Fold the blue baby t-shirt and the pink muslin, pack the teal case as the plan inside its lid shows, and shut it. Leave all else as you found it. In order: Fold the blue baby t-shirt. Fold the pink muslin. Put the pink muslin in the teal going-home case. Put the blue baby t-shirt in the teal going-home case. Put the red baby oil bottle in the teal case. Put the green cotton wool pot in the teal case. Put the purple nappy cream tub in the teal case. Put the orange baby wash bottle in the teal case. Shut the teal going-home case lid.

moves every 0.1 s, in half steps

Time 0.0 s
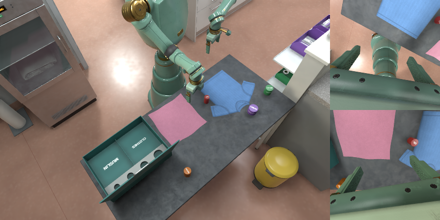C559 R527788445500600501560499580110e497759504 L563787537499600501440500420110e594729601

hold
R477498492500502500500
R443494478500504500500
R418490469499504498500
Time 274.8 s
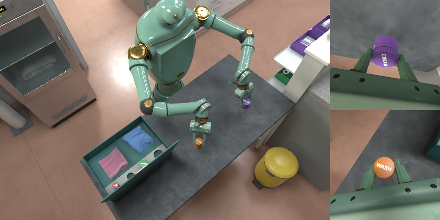C559 R530816381490574434401500515041e464764415 L609825451524593471578500562056e613769537

R518496560500466500500 L463484509498500501500
R518496560500466500500 L463486511
R517496560500466500500 L463486511
R517496560501468502500 L464486508
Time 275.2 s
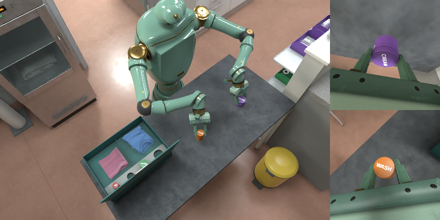C559 R534815394507574433400500491041e461765414 L601822453523593470578500562056e613768537

R519496561500466500500 L463486509
R518496560500466500500 L463486509
R517496560500466500500 L463484509
R517496562500468500500 L464484508
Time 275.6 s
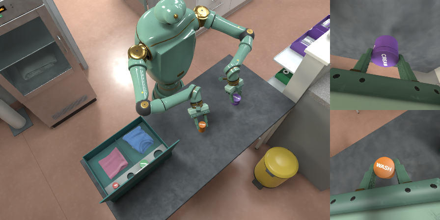C559 R538814406523574437406500466041e459765414 L593819455523593470578500562056e613767536

R517496562500468500500 L463486509
R518496564500466500500 L463486509
R515496561501466502500 L464486508
R513496551502472499500 L471488508
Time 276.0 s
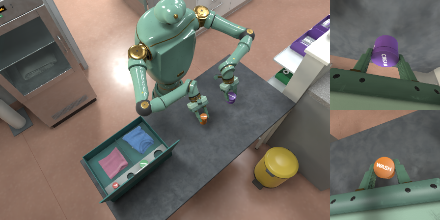C559 R542813419537574444417500445041e459766414 L586817456523593470578500562056e612765533

R511496537502480499500 L479490507
R506498519500490500500 L488494503
hold
hold
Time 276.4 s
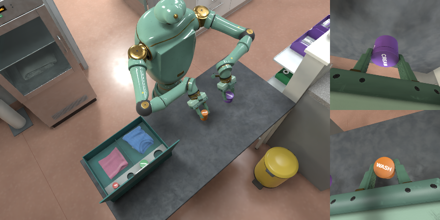C559 R543813424542574448422500437041e459766414 L583816457523593471578500562056e612764532

hold
B500499500
B499496500
B499490500
B498484500
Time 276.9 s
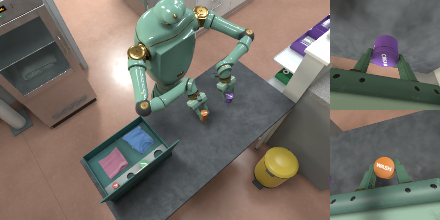C559 R542813423542574448422500437041e458766413 L582816456523593470578500562056e610764531

B498479500
B497474500
B496469500
B495464500
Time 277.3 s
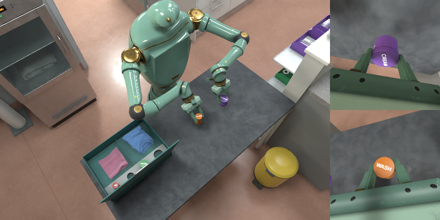C559 R533813417542574448422500438041e449766408 L573816451523593471578500562056e601764526

B495459500
B495455499
B494451499
B494449500
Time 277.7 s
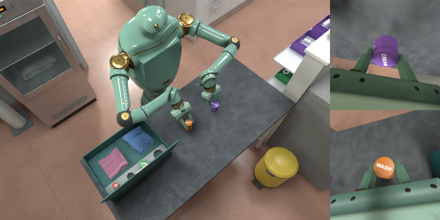C559 R517813407542574448422500438041e433766398 L557816440523593471578500562056e586764516

B493445500
B493443500
B493442500
B493440499
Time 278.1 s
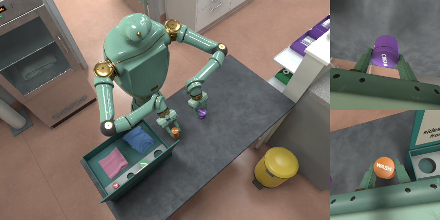C559 R496813395542574448422500438041e412766385 L536816428523593471578500562056e565764503

B492439499
B492439500
B493438500
B493440499
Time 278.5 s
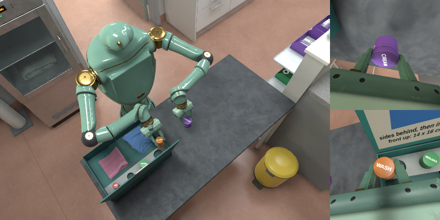C559 R474813381542574448422500438041e390766372 L514816414523593471578500562056e543764489

B493441500
B493442500
B493445500
B494448500
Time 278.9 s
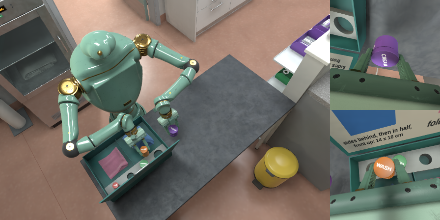C559 R453813368542574448422500438041e369766359 L493816401523593471578500562056e522764476

B494451499
B494455499
B495458500
B496463500
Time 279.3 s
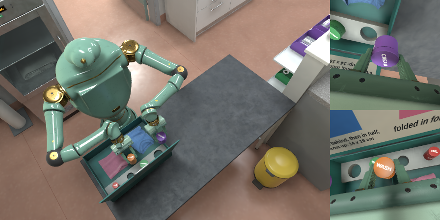C559 R436813358542574448422500438041e352766349 L476816391523593471579500562056e506764466

B496467500
B497472500
B497478500
B498483500
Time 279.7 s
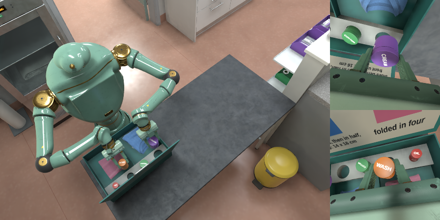C559 R426813351542574448422500438041e342766342 L466816384523593471579500562056e495764459

B499488500
hold
hold
hold
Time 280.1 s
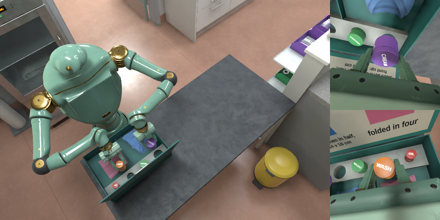C559 R423813350542574448422500438041e339766340 L463816383523593471579500562056e493764458

R506504498 L506504498
R510510492 L508510492
R515516485 L514516488
R522520484 L522520484
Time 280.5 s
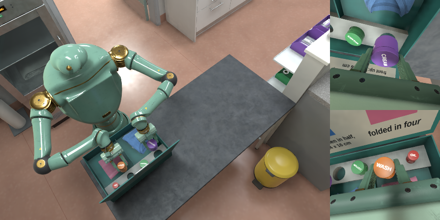C559 R425815348542574447422500438041e341767341 L465818381523593471579500562056e492766458

R524524484 L523524482
R523524482 L521524483
R519526483 L517526484
R516528487 L516528487
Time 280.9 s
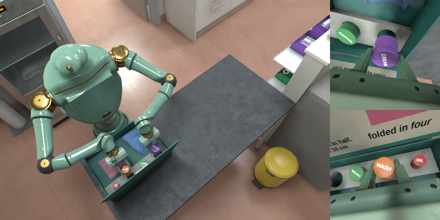C559 R430821344541574447421500438041e343770342 L470824377523593471579500562056e491769457

R511532491 L511532491
R507534495 L507534495
R504528498 L502528499
R502520499 L502520499
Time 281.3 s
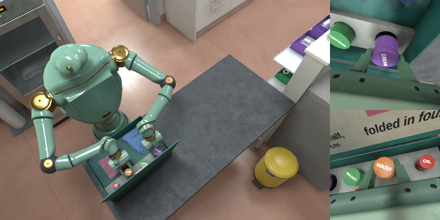C559 R432828343542574447422500438041e344773343 L472831376523593471579500562056e490773457

R500510500 L500510500
hold
hold
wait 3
R498500501
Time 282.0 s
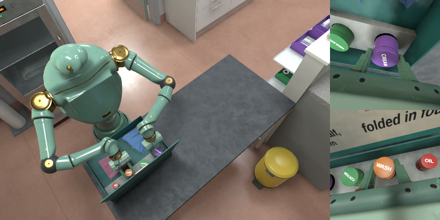C559 R433829342542574447422500438041e345774344 L472832376523593470579500562056e490774457

R497500499 L497500499
R497502499
R497502499 L497502499
R498506501 L498506501
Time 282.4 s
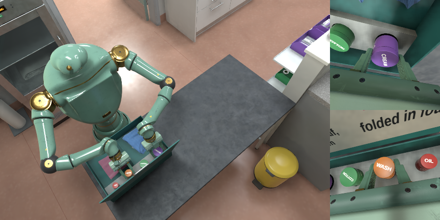C559 R432830342542574448422500438041e344774344 L472832375523593470579500562056e489774457

R499508503 L499508503
R501508502 L499508503
R500510500 L500510500
R498510501 L500510500
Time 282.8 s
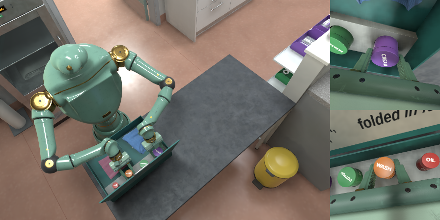C559 R432832342542574447422500438041e344775344 L472835375523593470579500562056e489775457

R499510503 L498510501
R499510503 L498510501
R500510500 L498510501
R500508500 L498508501
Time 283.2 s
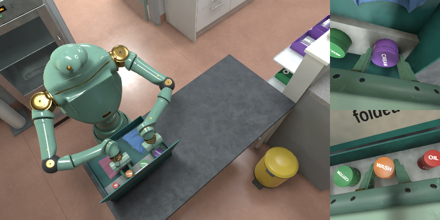C559 R432835342542574447422500438041e344777344 L472837375523593470579500562056e488777457

R498508501 L500508500
R498508501 L501508502
R498508501 L499508503
hold
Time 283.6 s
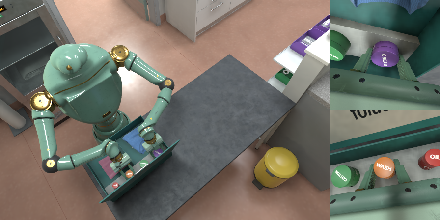C559 R432836342542574447422500438041e344777345 L472839375523593470579500562056e488777457

R500500500500500500500 L500500500
hold
hold
hold
